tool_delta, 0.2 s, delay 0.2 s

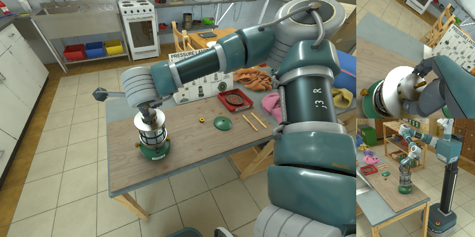R -107 380 361, -1 100 1, -9 -1 100, 53, tips 15 12 124, 24 81 126, 6 80 125, -10 43 56, -22 42 51. Base. Head -20 48. Camera 622, 0 74 67, 100 0 0

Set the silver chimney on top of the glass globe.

R500499501500500500508t500496500i500504500m500504500r500499501l500499501 B500500500
